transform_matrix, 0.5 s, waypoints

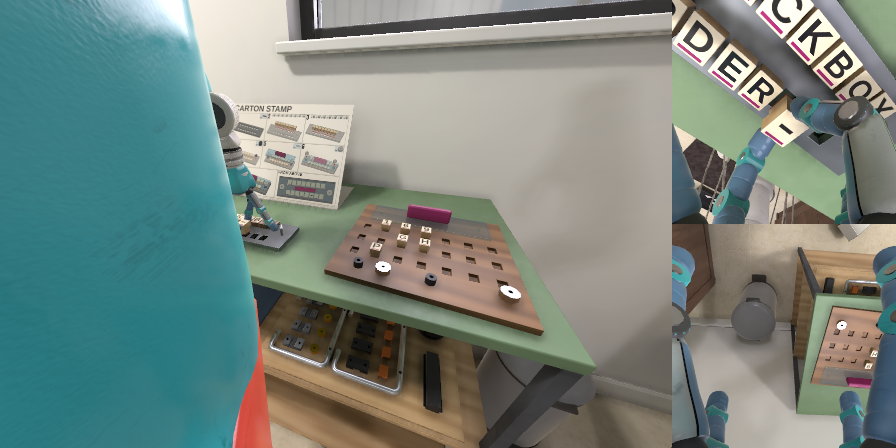R 450 -108 410, 0 0 -100, 0 100 0, 126, tips 0 -73 123, 72 0 123, 0 72 123, -72 0 123. L 159 555 47, 0 0 -100, 76 65 0, 18, tips 0 15 123, 96 0 109, 0 -17 123, -81 0 120. Base. Head 60 30. Camera 122 78 291, 43 75 -50, 87 -50 0
right matrix: -1.000 0.000 -0.005 0.450 0.000 1.000 0.001 -0.108 0.005 0.001 -1.000 0.410; gripper: 0.126; thumb: 0.000 -0.073 0.123; index: 0.072 0.000 0.123; middle: 0.000 0.072 0.123; ring: -0.072 0.000 0.123
left matrix: -0.655 0.756 0.003 0.159 0.756 0.655 -0.003 0.555 -0.004 0.000 -1.000 0.047; gripper: 0.018; thumb: 0.000 0.015 0.123; index: 0.096 0.000 0.109; middle: 0.000 -0.017 0.123; ring: -0.081 0.000 0.120
base: 0.000 0.000 0.000
head: 1.046 0.524

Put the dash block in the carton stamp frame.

right matrix: -1.000 0.000 -0.001 0.450 0.000 1.000 0.000 -0.109 0.001 0.000 -1.000 0.410
left matrix: -0.655 0.756 0.003 0.160 0.756 0.655 -0.003 0.556 -0.004 0.000 -1.000 0.033; gripper: 0.004; thumb: 0.000 -0.002 0.114; middle: 0.000 0.010 0.108; ring: -0.085 0.000 0.117
base: 0.000 0.000 -0.001
head: 1.041 0.523
